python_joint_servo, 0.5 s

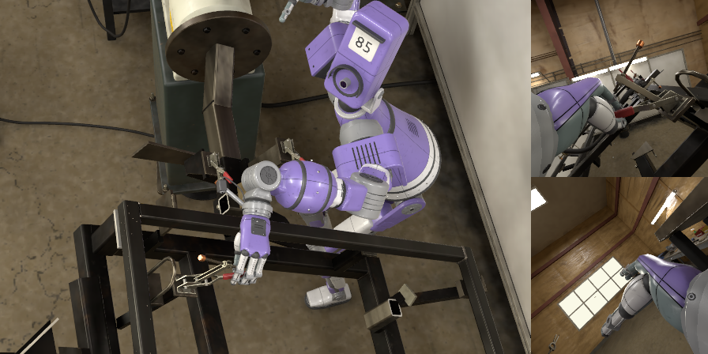R joints 56 121 49 137 -103 64 -27, 310 -158 1514, 80 60 0, 57 -76 32, 96, tips 15 -12 123, 21 106 124, 4 106 125, -13 107 122. L joints 8 142 34 63 -121 86 -96, 505 559 1486, 37 57 -73, 4 -80 -60, 0, tips 15 -39 123, 21 -54 125, 4 -48 123, -12 -48 122. Torso joints 429. Camera 700 1264 3238, -15 -47 -87, -98 18 7
right.servo_j([0.970, 2.110, 0.850, 2.394, -1.791, 1.124, -0.479])
right.gripper.move(0.096)
right.move_thumb(0.015, -0.012, 0.123)
right.move_index(0.021, 0.106, 0.124)
right.move_middle(0.004, 0.106, 0.125)
right.move_ring(-0.013, 0.107, 0.122)
left.servo_j([0.141, 2.470, 0.587, 1.095, -2.105, 1.507, -1.684])
left.gripper.move(0.000)
left.move_thumb(0.015, -0.039, 0.123)
left.move_index(0.021, -0.054, 0.125)
left.move_middle(0.004, -0.048, 0.123)
left.move_ring(-0.012, -0.048, 0.122)
torso.move(0.429)

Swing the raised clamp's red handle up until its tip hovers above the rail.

right.servo_j([0.973, 2.107, 0.850, 2.394, -1.789, 1.126, -0.483])
left.servo_j([0.129, 2.467, 0.649, 1.064, -2.179, 1.469, -1.840])
left.move_thumb(0.017, -0.050, 0.120)
left.move_index(0.021, -0.047, 0.123)
left.move_middle(0.004, -0.048, 0.124)
left.move_ring(-0.012, -0.047, 0.122)
